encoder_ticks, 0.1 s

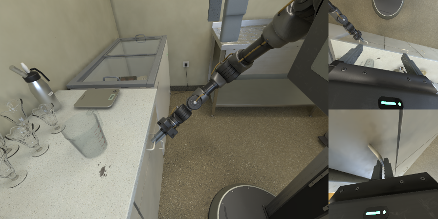R joints 24 35 -61 69 -1 9 -30, 588 -210 52, 70 59 -41, -50 0 -87, 8. L joints 156 1 -118 105 -43 57 -158, 387 8 626, 0 0 -100, 0 100 0, 110. Torso joints 822. Camera 443 273 678, 12 -75 -65, -99 -9 -8
2321,2442,1358,2834,2042,2153,1708,8,3819,2058,710,3238,1561,2694,254,110,822

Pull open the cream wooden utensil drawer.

2305,2454,1360,2861,2047,2140,1708,0,3820,2059,712,3240,1561,2694,256,110,822
